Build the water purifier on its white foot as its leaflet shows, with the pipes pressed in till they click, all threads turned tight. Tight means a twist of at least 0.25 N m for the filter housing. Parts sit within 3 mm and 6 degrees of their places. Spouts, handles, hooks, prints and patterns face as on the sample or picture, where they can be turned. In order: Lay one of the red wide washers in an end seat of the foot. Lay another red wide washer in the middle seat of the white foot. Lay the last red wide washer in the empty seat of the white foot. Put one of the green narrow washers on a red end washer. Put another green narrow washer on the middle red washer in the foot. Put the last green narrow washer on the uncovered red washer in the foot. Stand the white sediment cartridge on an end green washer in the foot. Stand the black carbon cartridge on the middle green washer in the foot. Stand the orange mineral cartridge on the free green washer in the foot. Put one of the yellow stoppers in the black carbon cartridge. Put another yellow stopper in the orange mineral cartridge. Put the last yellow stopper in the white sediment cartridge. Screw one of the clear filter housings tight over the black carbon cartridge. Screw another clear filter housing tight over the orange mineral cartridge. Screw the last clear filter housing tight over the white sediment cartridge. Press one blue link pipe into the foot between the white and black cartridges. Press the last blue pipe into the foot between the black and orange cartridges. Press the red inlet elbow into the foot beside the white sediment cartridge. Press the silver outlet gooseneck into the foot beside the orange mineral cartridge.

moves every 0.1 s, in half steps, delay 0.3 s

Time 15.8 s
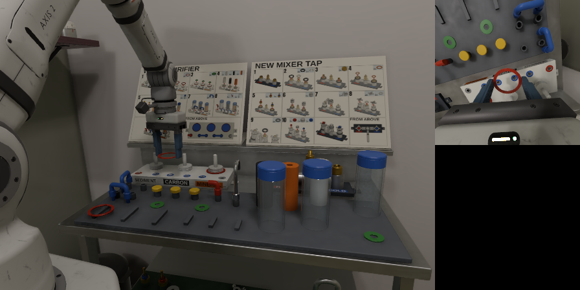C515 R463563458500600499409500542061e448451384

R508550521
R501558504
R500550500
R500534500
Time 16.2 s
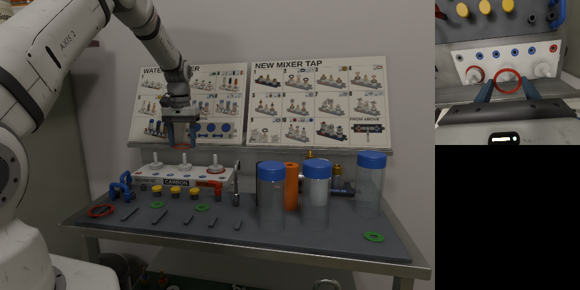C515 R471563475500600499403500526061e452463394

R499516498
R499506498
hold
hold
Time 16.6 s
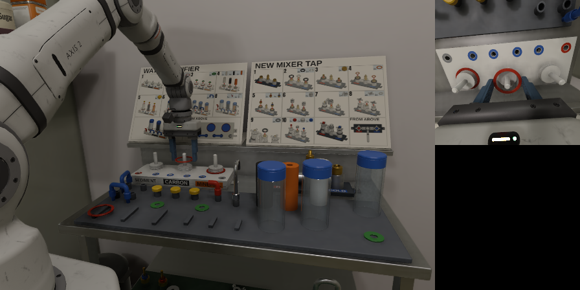C515 R471573476500600500403500525061e453468398

R500500500
hold
hold
R500506500
R500514500
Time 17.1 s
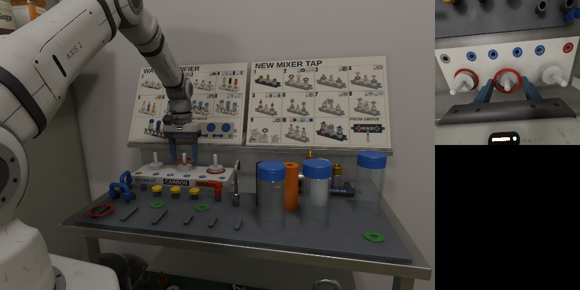C515 R471574476500600500403500525061e453468398

R500520500
R500522500
R500520500
R500516500
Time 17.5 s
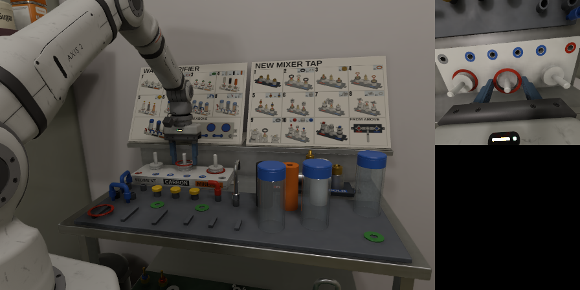C515 R471577476500600500403500525061e453470399

R500510500
hold
hold
R500500500498500501511
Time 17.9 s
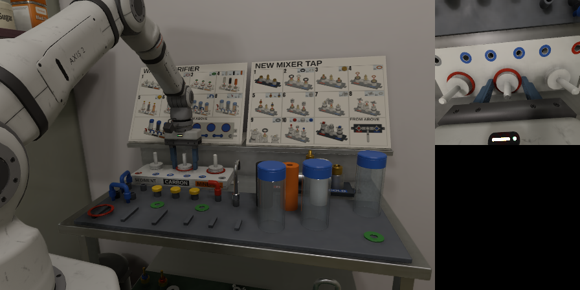C515 R471581476500600500403500525061e454471400

hold
hold
hold
hold
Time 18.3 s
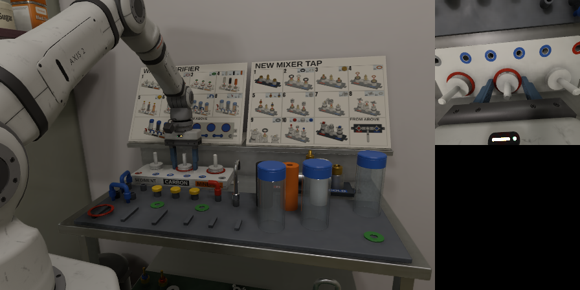C515 R471581476500600499403500525061e454472400

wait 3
R500488500
R499472496
R491454488
R481448474
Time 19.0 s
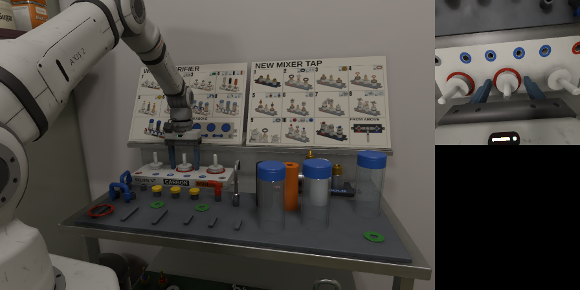C515 R471580476500600499403500525072e454472400

R462458450
R445476426500500500503
R435488412
R432492408
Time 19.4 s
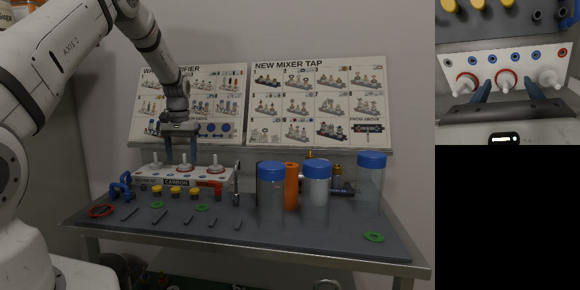C515 R468571472500600499403500525072e452466396

R430496407
R430496407
R432494406
R432494406
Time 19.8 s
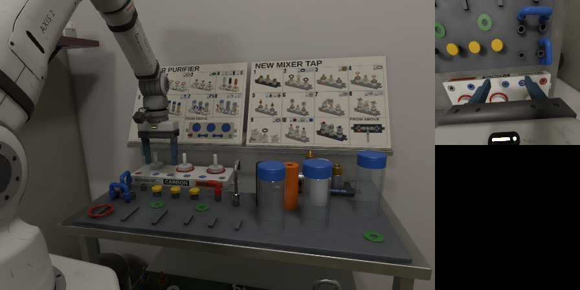C515 R454569453500600500403500525075e445451385

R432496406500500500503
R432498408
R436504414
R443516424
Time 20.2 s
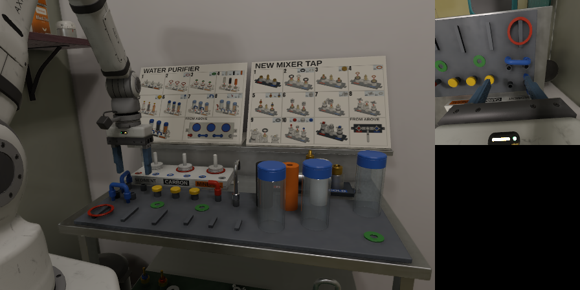C515 R439568433500600500403501525075e437441373

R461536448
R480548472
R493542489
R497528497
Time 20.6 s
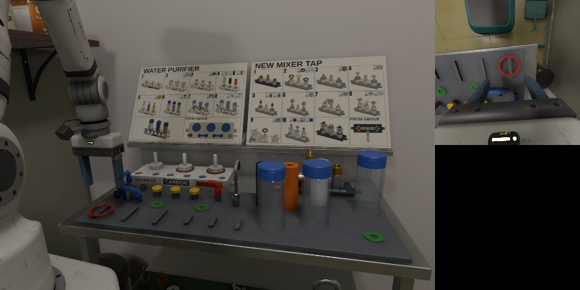C515 R427570415501600500403501525078e431435364

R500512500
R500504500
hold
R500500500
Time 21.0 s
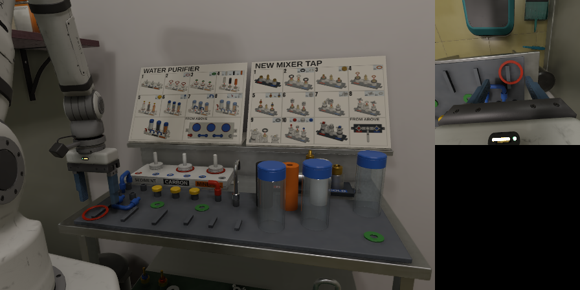C515 R425578413500600500403501525078e429437368

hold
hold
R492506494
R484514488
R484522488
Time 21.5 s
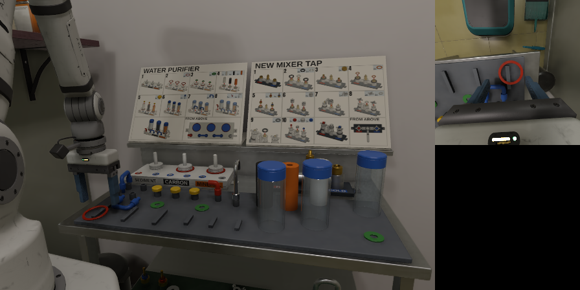C515 R425578413500600500403500525078e429438369

R490526494
R495526497
R498522499
R499514498
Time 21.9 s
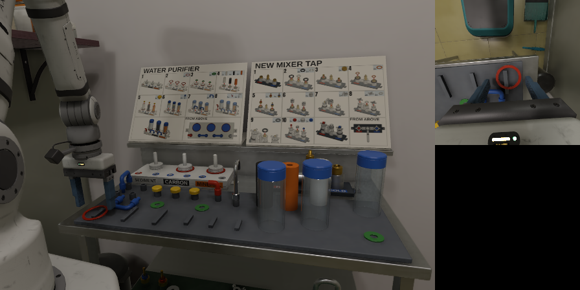C515 R423581411500600500403501525078e428439371

hold
R500502500500500500476
hold
hold
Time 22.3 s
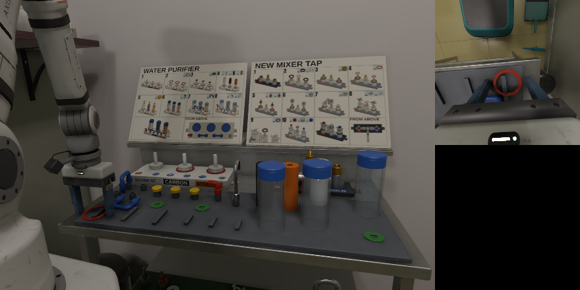C515 R422585411501600499403501525078e427441374

hold
hold
hold
hold
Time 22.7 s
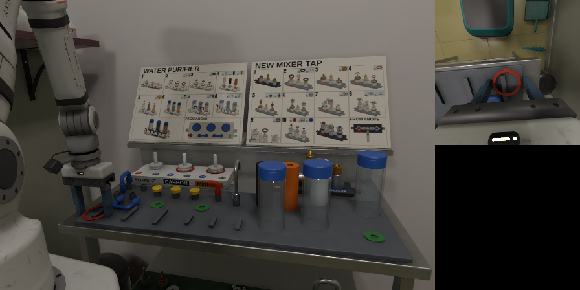C515 R422585411501600500403501525063e426442374

hold
R506500498501500502504
hold
hold
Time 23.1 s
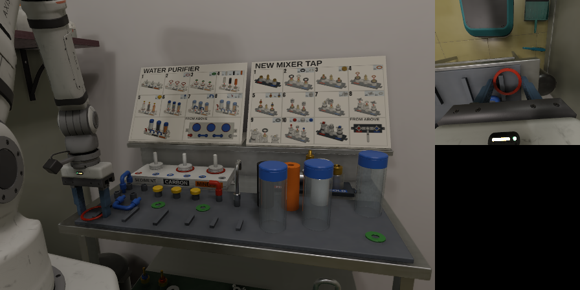C515 R422585411501600500403501525061e426442374

R506490498
R504476501
R506446509
R510422520498500501500
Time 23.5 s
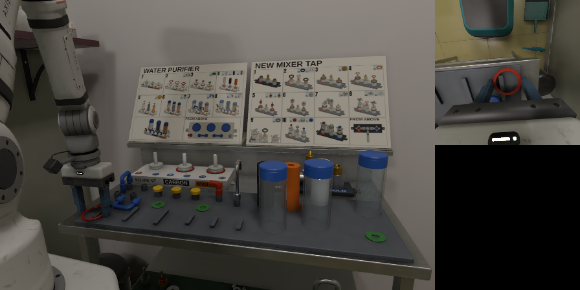C515 R422585411501600500403501525061e427442374

R516422543496500501500
R525434570494500502500
R531454593492500502500
R534472605492500502500
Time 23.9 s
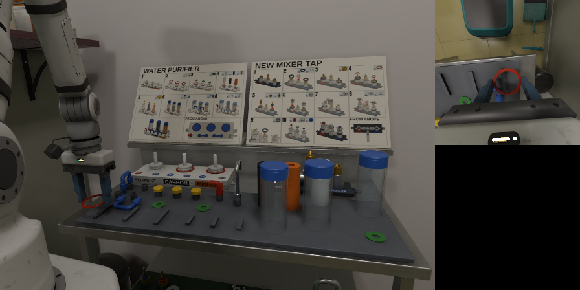C515 R423576413500600499403500525061e428437367

R536484611495500503500
R538488610495500503500
R537488608495500503500
R535488609494500502500
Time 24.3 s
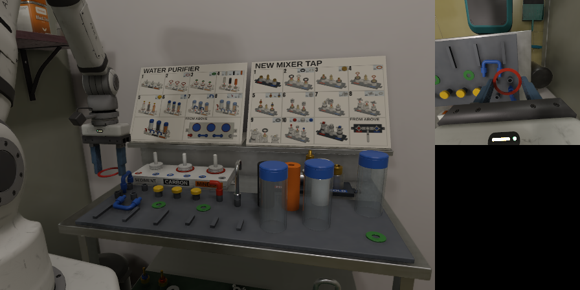C515 R429565431498600494403500525061e432439371

R538488610494500502500
R538488610495500503500
R536490604495500503500
R532494595495500503500
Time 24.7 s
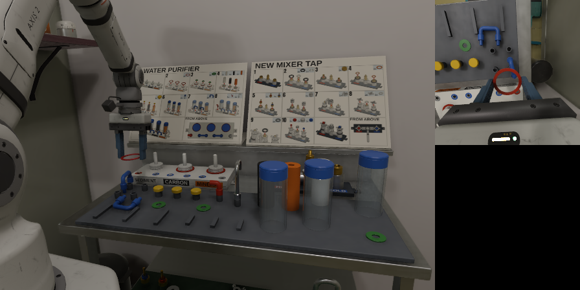C515 R436562455496599489403499526061e437451386

R520518567
R511546532500500500500
R503558510
R499554504
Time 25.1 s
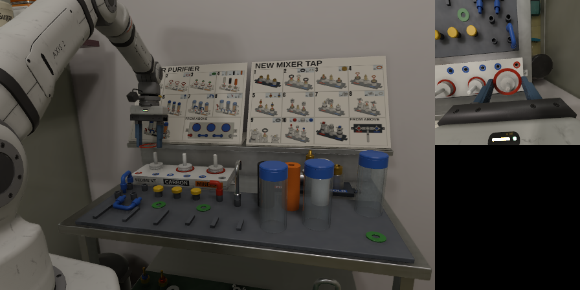C515 R444560477493598484403498526061e441469401

R498538501
R500522500
R500508500
hold
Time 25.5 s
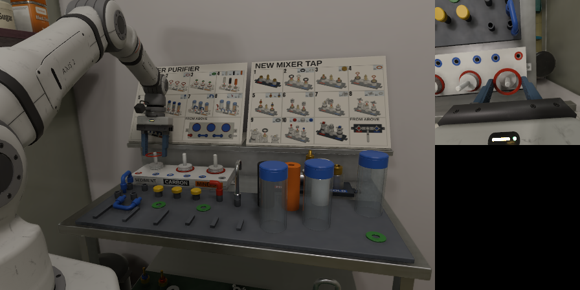C515 R445572482493598483403498526061e442480406

hold
hold
hold
R501506502
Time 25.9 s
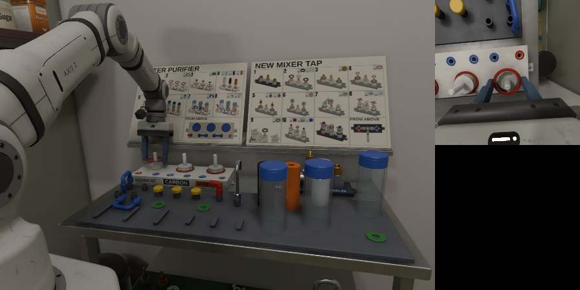C515 R445574482493598483403498526061e442480406

R501514502
R501520502
R501520502
R500518500499500498500
R500516500499500496500
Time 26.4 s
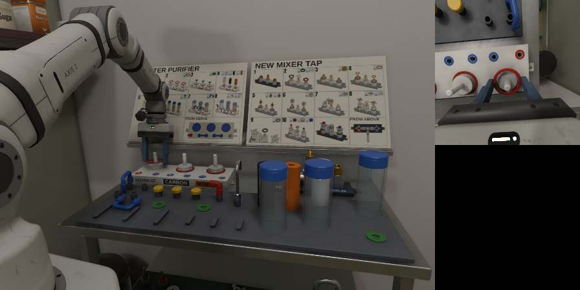C515 R445576482493598483403498526061e442481407

hold
hold
hold
R499500498500500500512
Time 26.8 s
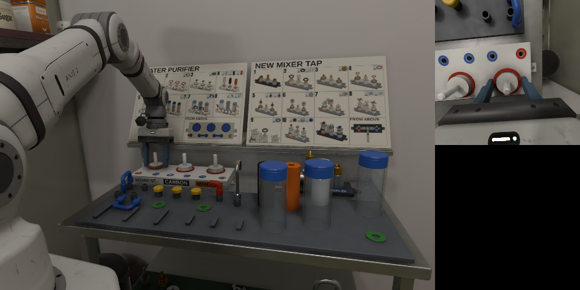C515 R445580483495598483403500526061e442484408

hold
hold
hold
R502500499
hold
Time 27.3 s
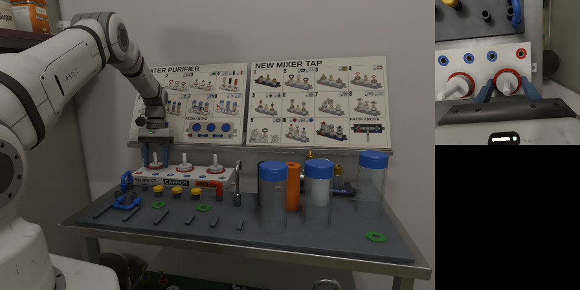C515 R445580482495598483403500526065e442484408

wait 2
R500488500
R503474495500498500497
R513460478502496499500
R526456458504494499500
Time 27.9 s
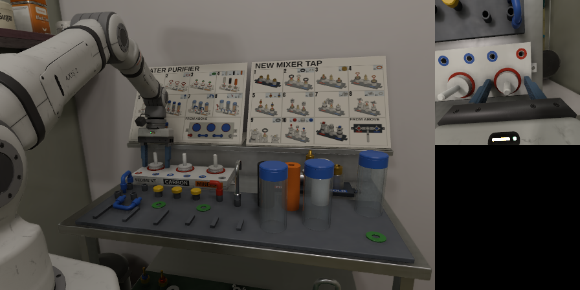C515 R445580482495598483403500526073e442484408

R542466433504492499500
R553480413506488498495
R559486404506488498500
R561484401506488498497
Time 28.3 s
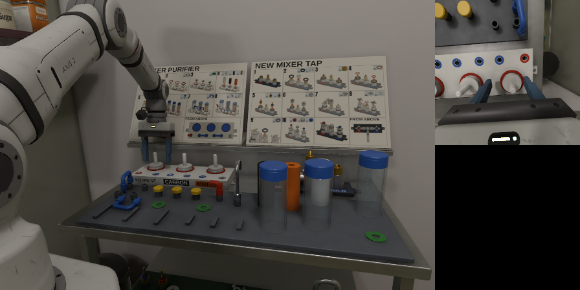C515 R448573478496599484403500523070e443475404

R561486403506486498500
R561486403506486498497
R561486403506486498500
R561486403506486498496
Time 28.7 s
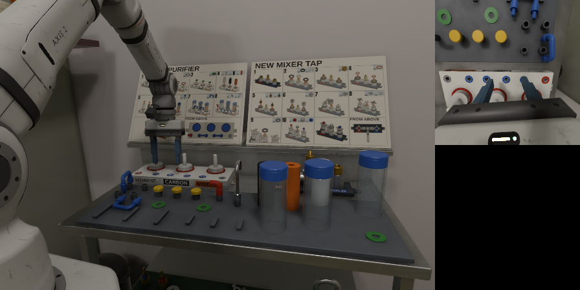C515 R460569458498599489401499514062e448457391

R561488403506488498500
R559492404506488500500
R555512411506488500500
R548534423506490498500
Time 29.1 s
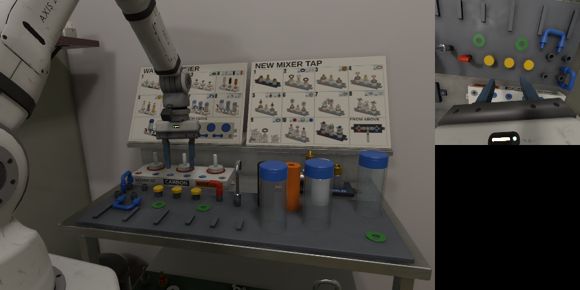C515 R474567437499600494400500504055e453445376

R532554450502492499500
R516560473500496500497
R506548490500500500497
R501530498
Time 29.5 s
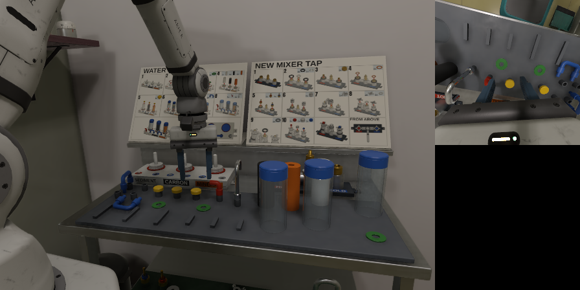C515 R485569418499600499400499495055e459439366

R500514500
hold
hold
hold
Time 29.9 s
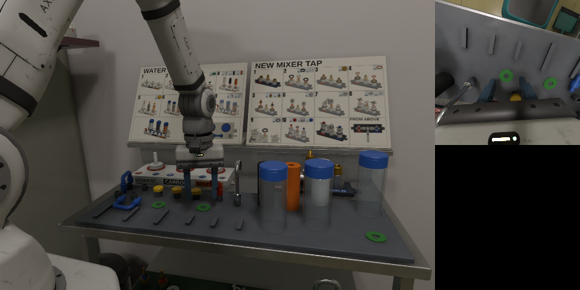C515 R487579415499600499400499494052e463443370

hold
R500506500
R502514499
R502522499
R502524499
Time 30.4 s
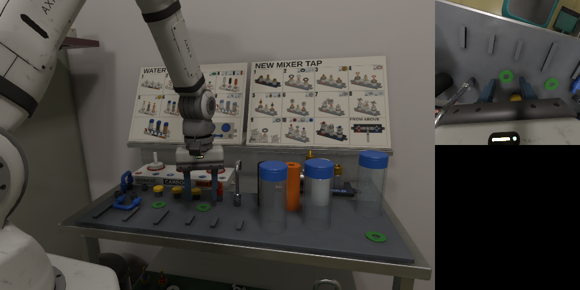C515 R487580415499600499400499494052e463444370

R500520500
R500514500
R500508500
R500504500
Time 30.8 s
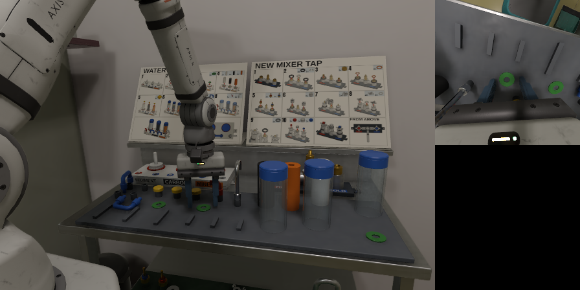C515 R488584415499600499400499494052e465446372

hold
R500504500500498500476
hold
R500504500500500500500
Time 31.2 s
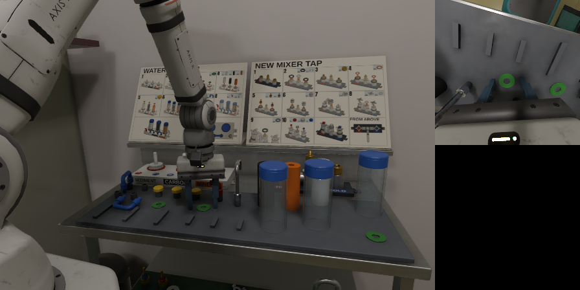C515 R488585415500600499400500494051e465447373

hold
hold
hold
hold
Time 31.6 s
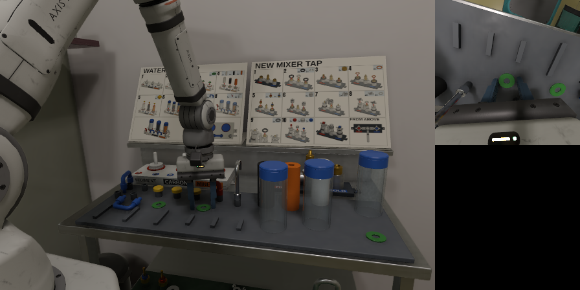C515 R487585415500600499400500493036e465447373

hold
R502492499500500500504
R500476500
R501450502
R500428508
R504416524500504500500
